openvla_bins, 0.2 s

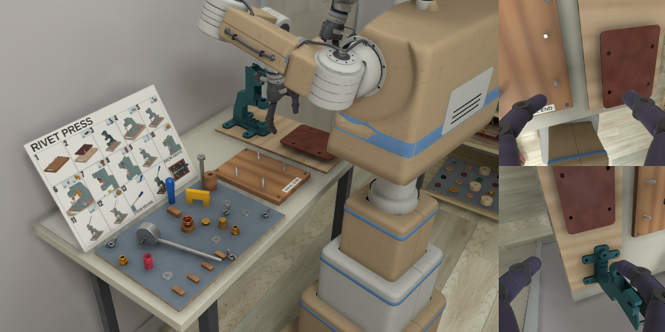R 221 -309 1552, -26 85 45, -72 14 -68, 83, tips 0 -53 146, 0 46 147. L 100 -133 1426, 16 70 69, 63 -61 47, 85, tips 0 54 146, 0 -47 147. Base. Camera 853, 0 -83 -56

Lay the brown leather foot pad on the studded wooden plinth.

147 161 147 117 124 136 134 128 132 128 128 122 128 153 141 160 140 129 116 138 128 124 128 128 133 128 128 128 128
